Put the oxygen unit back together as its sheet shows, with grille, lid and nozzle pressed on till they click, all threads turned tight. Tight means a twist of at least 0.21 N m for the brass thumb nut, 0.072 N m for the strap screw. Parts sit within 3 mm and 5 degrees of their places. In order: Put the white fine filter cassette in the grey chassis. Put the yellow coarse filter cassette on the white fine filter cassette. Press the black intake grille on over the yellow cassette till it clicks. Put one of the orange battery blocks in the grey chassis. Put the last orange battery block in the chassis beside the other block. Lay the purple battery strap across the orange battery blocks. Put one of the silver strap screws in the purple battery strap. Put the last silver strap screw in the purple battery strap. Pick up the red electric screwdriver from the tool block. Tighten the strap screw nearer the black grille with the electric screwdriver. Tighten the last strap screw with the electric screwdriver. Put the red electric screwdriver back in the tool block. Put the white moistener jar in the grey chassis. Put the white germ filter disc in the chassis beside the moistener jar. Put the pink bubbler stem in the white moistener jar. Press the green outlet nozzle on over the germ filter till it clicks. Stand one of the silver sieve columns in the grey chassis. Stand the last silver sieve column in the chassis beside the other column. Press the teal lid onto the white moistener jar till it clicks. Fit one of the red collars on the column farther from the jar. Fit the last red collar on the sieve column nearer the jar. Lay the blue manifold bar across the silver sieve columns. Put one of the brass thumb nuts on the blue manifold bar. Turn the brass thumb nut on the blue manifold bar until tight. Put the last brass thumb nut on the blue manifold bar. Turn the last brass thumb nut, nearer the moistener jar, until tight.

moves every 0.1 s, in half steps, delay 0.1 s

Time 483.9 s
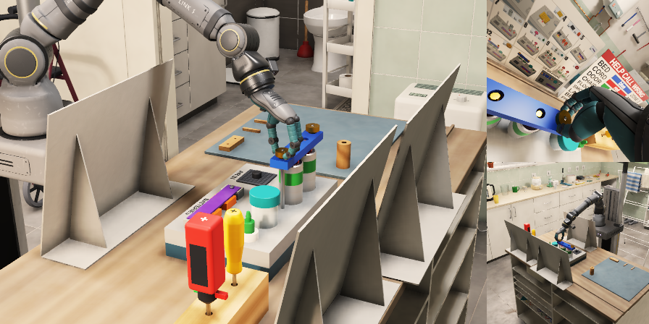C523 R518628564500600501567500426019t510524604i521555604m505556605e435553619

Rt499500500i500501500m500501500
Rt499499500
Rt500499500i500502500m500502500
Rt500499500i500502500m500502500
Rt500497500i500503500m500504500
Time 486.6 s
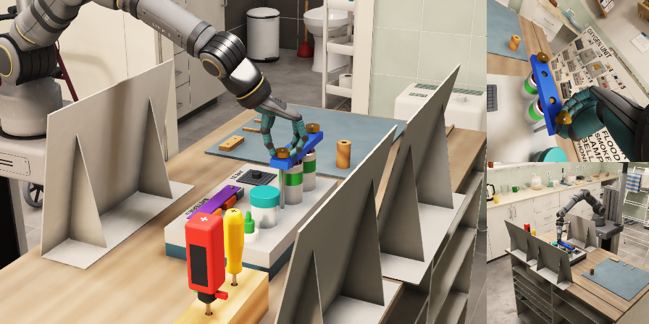C523 R518628564500600501599500514021t513523604i520556605m505557604e426553588

R501498498499524502500t502529487i498485495m500485494
R501500498499556502500t502528488
R501500498499584502500
R499500497500598500500
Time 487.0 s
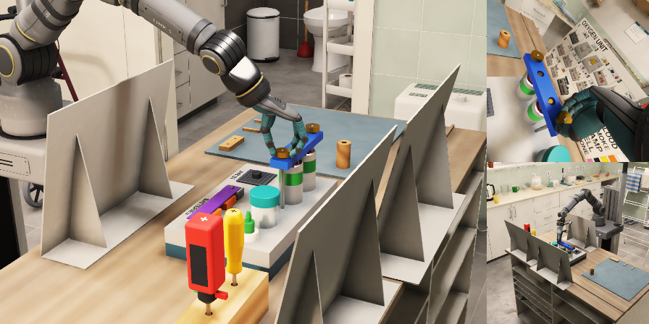C523 R518628564499600501600501498019t511524604i520555605m505557605e427551591

R499500497498598499500
R498500495498594499500t508529488i498487496m499483493
R498498495498584499500t511528488
R498496495498572499500
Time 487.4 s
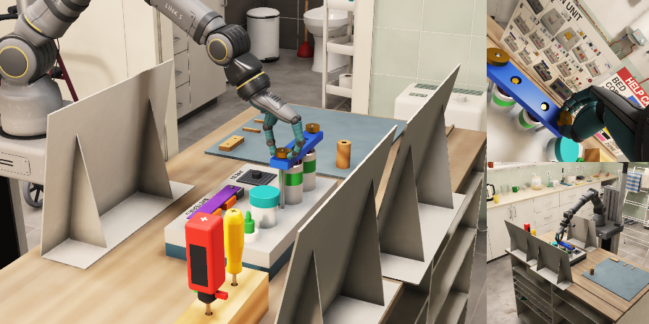C523 R518628565499600501585501447018t506525603i521554605m506558605e431549608

R498496495498550499500
Rt514528488i496487495m497482493
hold
R497498497498506499500t516528487m498482492
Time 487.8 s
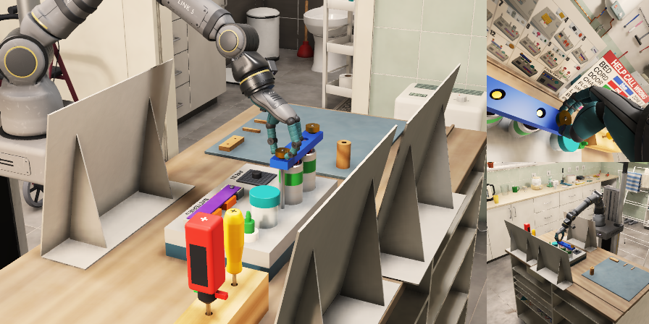C523 R518628564500600501568501427018t506525603i522554605m505557605e435552618

hold
R497498497
Rt516529487i496486495
Rt511520494i497490497m499489496
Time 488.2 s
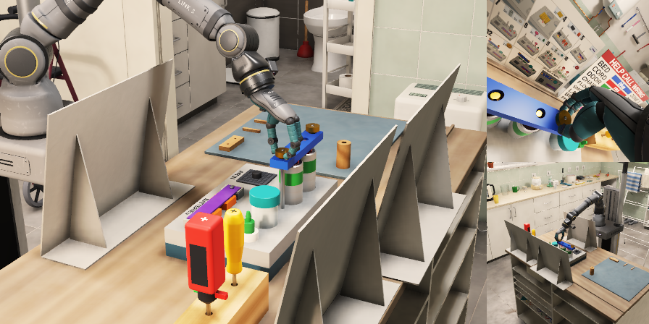C523 R518628564501600500568500426018t507525603i522554605m506557605e435552619

Rt502505499i499498499m500497499
Rt499500500i500501500m500501500
Rt500499500i500501500m500501500
Rt500499500i500502500m500502500
Rt501498500i500502500m500502500
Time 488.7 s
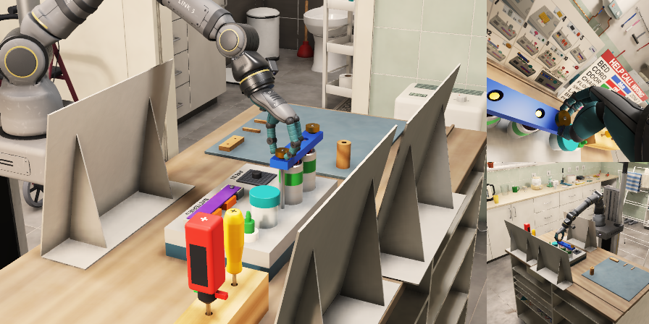C523 R518628564501600500567500426022t506523604i522557605m505559605e435552619

Rt502494500i499504500m500504500
Rt504495500i498504500m500502500
Rt504497501i498502500
Rt504499501m500499500
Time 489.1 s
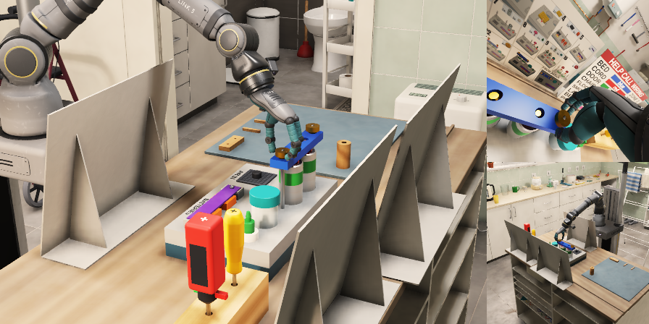C523 R518628564500600500567500426031t509518604i521561605m505562605e435552620

R500500500500490500500
R498502499502462501500
R499502497502434501500
R497498497502412501500
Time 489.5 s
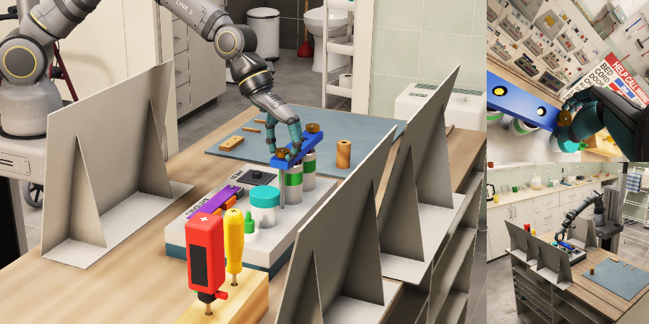C523 R518628564500600501575501434031t512517605i520561605m505561605e435552618

R499496497500400500500
R503494499501394498500
R503494499501398496500m500502501
R503494499501422496500
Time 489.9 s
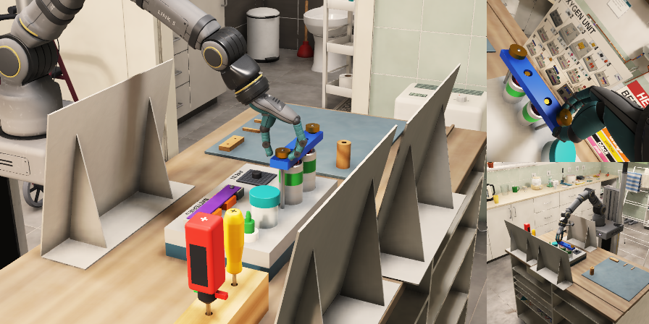C523 R518628564498600500598502482031t512517605i520562605m505560605e428549599

R501494498501448496500
hold
Rt500505500i500496500m500495500
Rt500506500i500495500m500494500
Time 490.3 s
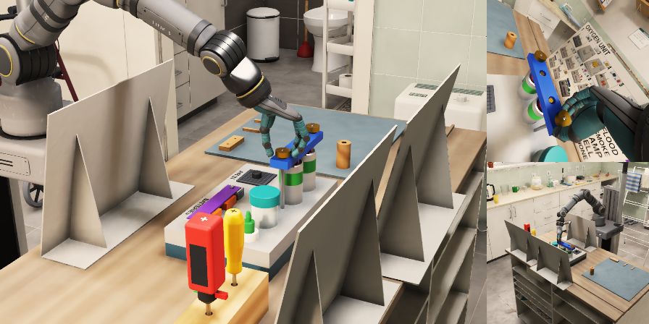C523 R518628564500600500599500511031t512517605i520561605m505561606e426552589

Rt500506500i500495500m500494500
Rt500506500i500495500m500499500
Rt500503499i500499500m500497499
Rt501515495i499494498m500491496
Rt502524491i498489496m500487494
hold
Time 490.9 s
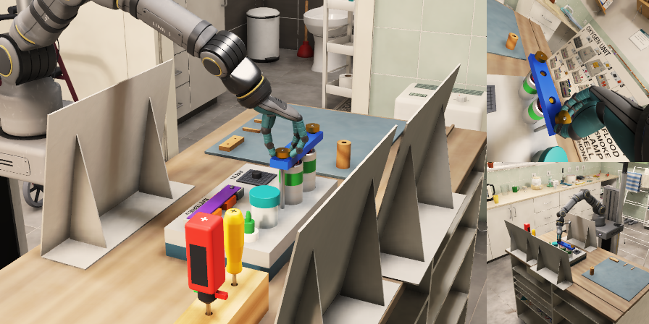C523 R518628564500600500599500511021t513523605i520556605m505557605e426553588

R498498499500508500500i498489497
R500498500500538500500m499488496
R499500502500568500500
R499500502500590500500t503523492
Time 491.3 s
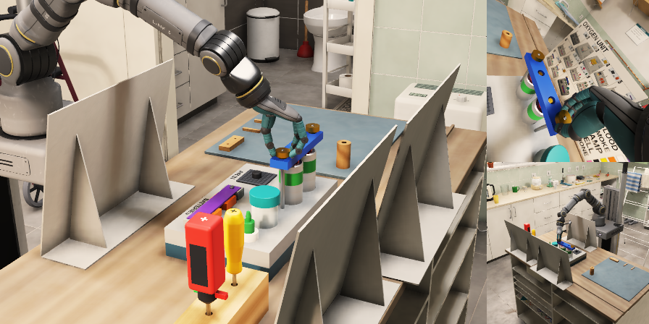C523 R518628564499600501600501501020t511524604i520556605m505557605e426552590

R498500499500598500500t506526490i498488496m500485494
R499498497498598499500t509528488i498486495m500483493
R498498495498590499500t512530487m499481492
R498496495498578499500t515529487
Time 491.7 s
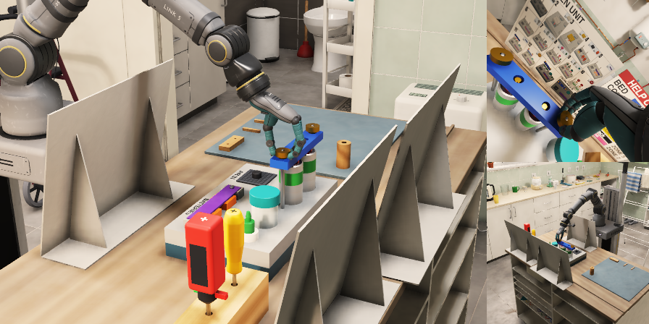C523 R518628565499600501587501451018t503526603i521553604m507558606e430549605

R498496495498562499500t518529488m498480491e533530581
R500494500498540499500t517528488i496485495m499483493
Rt518527489m499484493
Rt517525489i496484494m499490495
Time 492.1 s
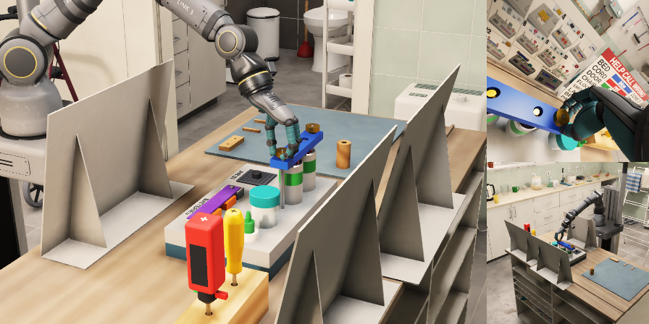C523 R517628563500600501567501425014t506527603i521556605m505551604e435552618

Rt516522490i497486495m500494497
Rt516520492i497488496m501496498
Rt512518494i497489497m501497499
Rt507508498i498495498m500498499
Rt499500500i500499500m499499500
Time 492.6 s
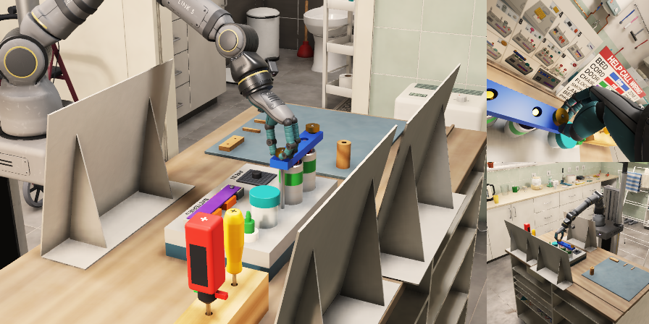C523 R517628563500600500565500424015t507527603i521557605m505552604e436553620

Rt500499500i501500500m499500500
Rt501499500i501501500m500501499
Rt502499500i500502500m500501499
Rt502497500i500504500m500502499
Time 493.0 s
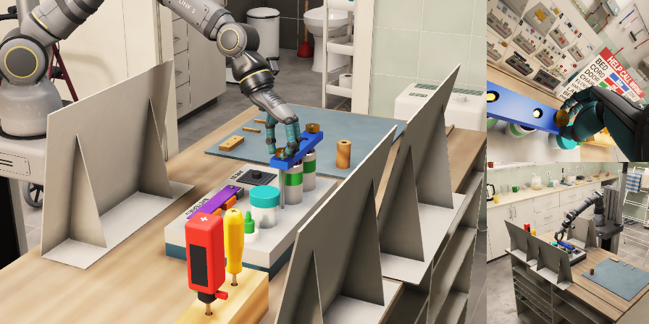C523 R518627564501600500565500424020t504524603i521558606m504554605e436553620

Rt505492500i499506500m501507500
Rt508491501i499504500m501509501
Rt506494501i499501500m502509501
R498500499t503498501m501503501
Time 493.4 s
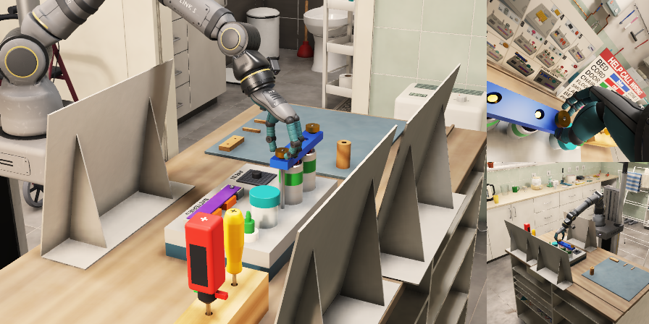C523 R518627564500600501565500424034t511516604i520563606m504562605e436553620

R494482500500498500500t501495500i500505500m501505500
R489458502500494500500t500490500i500511500m500509500
R466430510500486500500t500488500i500512500m500511500
R441412520500474500500
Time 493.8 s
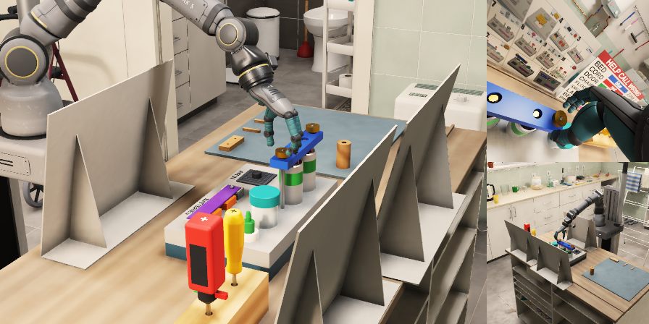C523 R517624565500600500567500425048t512509605i520570606m505570605e435552620

R423408528500470500500
R419414531500472500500
R434430526499480502500
R454448519501488503500
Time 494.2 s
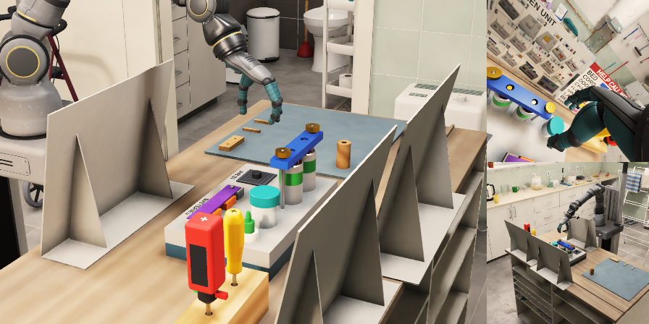C523 R506609569501600500577499436060t512503605i520575606m505576605e420540619

R475464510501494503500
R488476504
R496484500
hold
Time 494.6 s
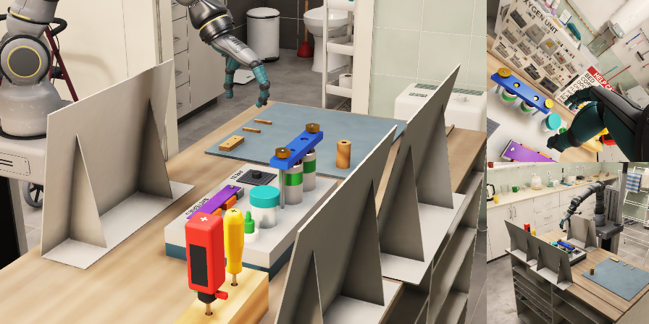C523 R501604571500600500579500439061t512502605i520575606m505576605e412536619

hold
hold
hold
hold
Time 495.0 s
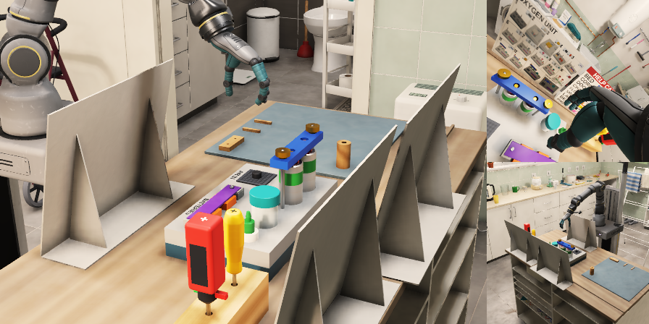C523 R501603571500600500579500439061t512502605i520575606m505576605e411535619

hold
hold
hold
hold
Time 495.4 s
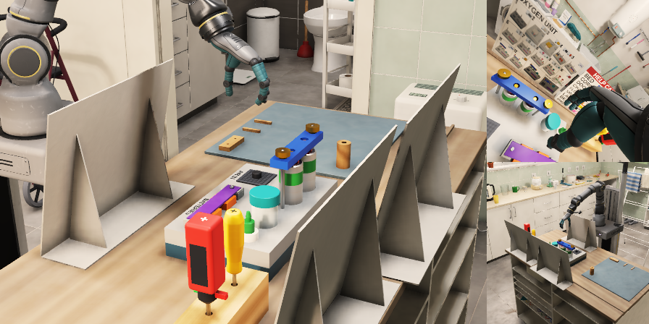C523 R501603571500600500579500439061t512502605i520575606m505576605e411535619

hold
hold
hold
hold
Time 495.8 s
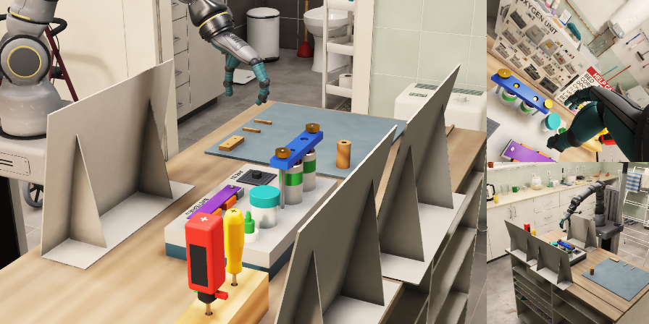C523 R501603571500600500579500439061t512502605i520575606m505576605e411535619

done
